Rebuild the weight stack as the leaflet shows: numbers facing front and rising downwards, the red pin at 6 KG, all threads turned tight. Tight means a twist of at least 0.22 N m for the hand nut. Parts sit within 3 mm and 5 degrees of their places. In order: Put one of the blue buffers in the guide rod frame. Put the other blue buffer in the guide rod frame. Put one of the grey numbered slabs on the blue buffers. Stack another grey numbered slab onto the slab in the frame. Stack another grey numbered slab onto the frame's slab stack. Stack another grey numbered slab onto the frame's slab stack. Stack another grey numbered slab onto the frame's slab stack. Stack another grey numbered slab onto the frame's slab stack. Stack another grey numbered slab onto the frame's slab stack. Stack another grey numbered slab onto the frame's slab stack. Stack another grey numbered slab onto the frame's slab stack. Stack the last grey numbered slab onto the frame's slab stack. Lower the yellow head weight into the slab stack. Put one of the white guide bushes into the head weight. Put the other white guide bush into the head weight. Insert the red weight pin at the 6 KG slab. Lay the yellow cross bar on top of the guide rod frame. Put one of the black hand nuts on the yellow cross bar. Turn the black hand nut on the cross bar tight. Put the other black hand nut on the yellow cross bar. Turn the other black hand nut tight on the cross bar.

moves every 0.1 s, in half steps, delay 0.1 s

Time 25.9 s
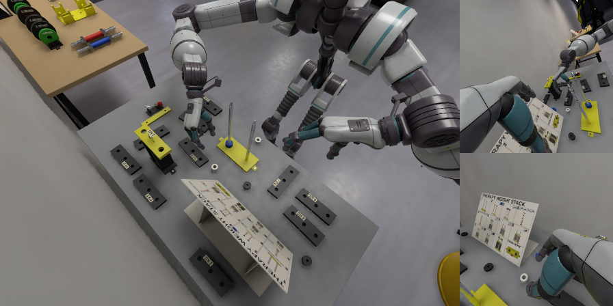C560 R481679366537590476447499415035t521520653i521596655m509555593e451643515 L560622326470595503595531490119t521514652i530370654m506370654e694641325

R452554397516526518500e510522373
R455568405513522517500e516522386
R459578420508514512500e519528412
R468582436e520534438
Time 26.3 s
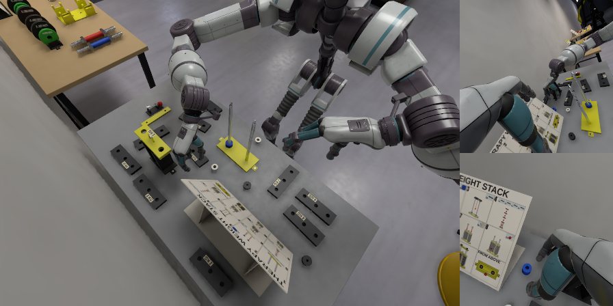C560 R469688344521596481432501427035t521520653i521596655m509555593e452646488 L560622326470595503595531490119t521514652i530370654m506370654e694641325

R477572456e517530464
R487552475
R495528489
R498512499
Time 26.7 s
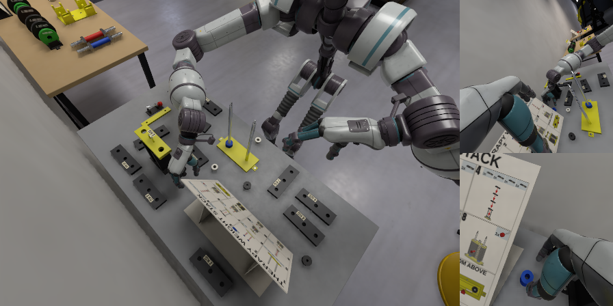C560 R464703334519597482430501428035t521520653i521596655m509555593e456652478 L559622326470595503595531490119t521514652i530370654m506370654e694641325

hold
hold
hold
hold
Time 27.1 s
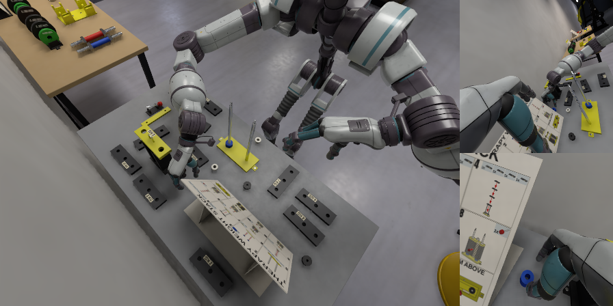C560 R464704334518597482430500428035t521520653i521596655m509555593e456652478 L559622326469595503595531490119t521514652i530370654m506370654e694641325

hold
R511518501
R518534503
R516540500
R509530495
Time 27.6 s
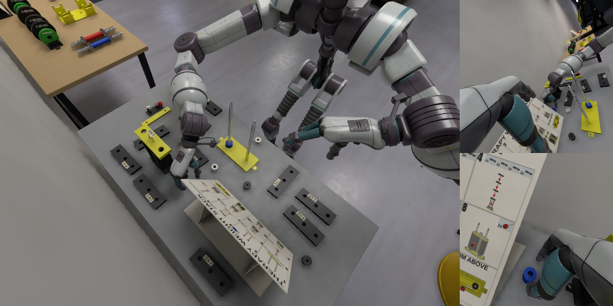C560 R466708334518597482430500428035t521520653i521596655m509555593e457655479 L560622326469595503595531490119t521514652i530370654m506370654e694641325

R507526496
R503520497
R501512498
hold
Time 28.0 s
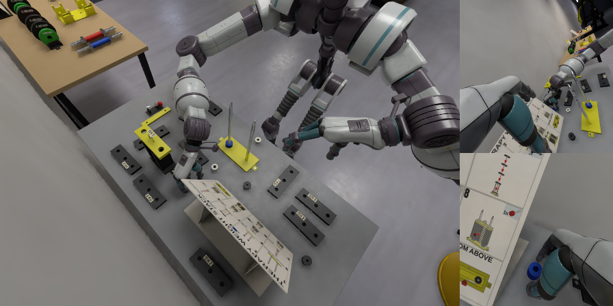C560 R467713333518597482430500428035t521520653i521596655m509555593e459658478 L560622326469595503595531490119t521514652i530370654m506370654e694641325

hold
Rt500503500i500497500
Rt500506500i501494500
Ri501494500
Rt500505500i501493500
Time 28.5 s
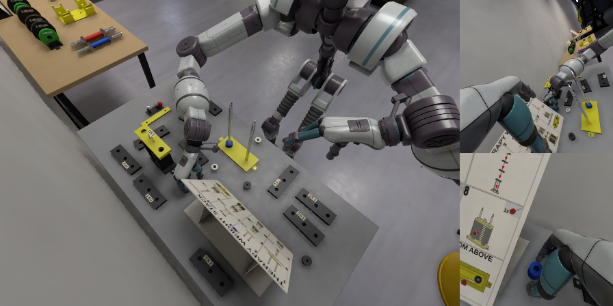C560 R467714333518597482430500428031t521523653i522593655m509555593e459658478 L560622326469595503595531490119t521514652i530370654m506370654e694641325

Rt500504500i500493500
Rt500504500i500494500
Rt500504500i501494500
Rt500505500i501493500
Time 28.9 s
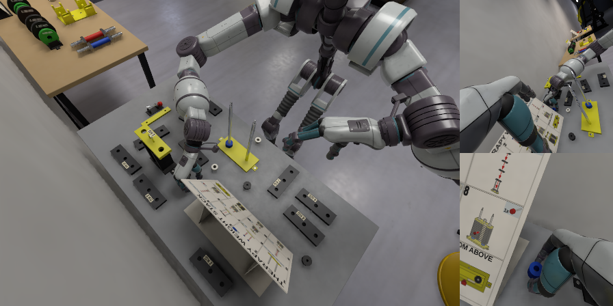C560 R467714333518597482430500428022t521528653i522585655m509555593e459658478 L560622326469595503595531490119t521514652i530370654m506370654e694641325

Rt500505500i501494500
Rt500501499i500498499
Rt501505498i501494498m500500498
Rt501510498i501490497m500499496
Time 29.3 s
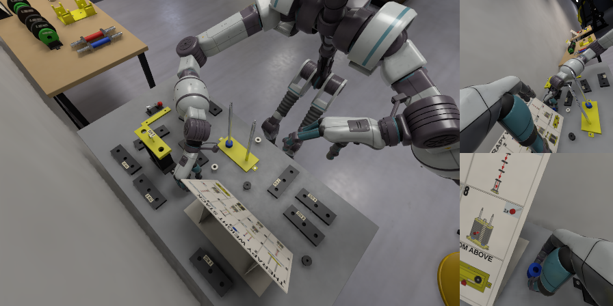C560 R467714333518597482430500428017t521530653i523581655m509555593e459658478 L560622326469595503595531490119t521514652i530370654m506370654e694641325

R500496500t501513498i502488497
R500476500m500500496e494482500
R500454500m500500496
R500444500m500500496
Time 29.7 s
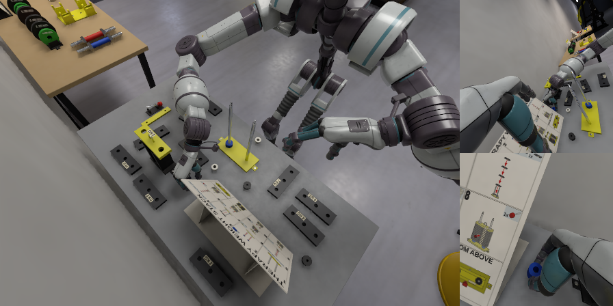C560 R467710333518597482430500429015t521532653i524580655m509554588e458657478 L559622326469595503595531490119t521514652i530370654m506370654e694641325

R502454501m500500496
R500472500
Rm500500496
hold
